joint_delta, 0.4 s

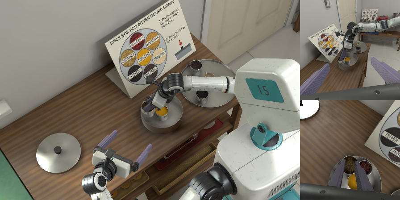R joints 66 -6 -65 66 -136 80 27, 575 133 108, 36 26 -89, 58 -81 0, 29. L joints -24 60 56 117 125 -83 139, 365 332 322, 45 -77 -44, -85 -52 4, 128. Torso joints 333. Base. Camera -332 661 1785, 46 -27 -84, -54 -84 -2

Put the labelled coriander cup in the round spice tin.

R471501479480484458497502 B500500500
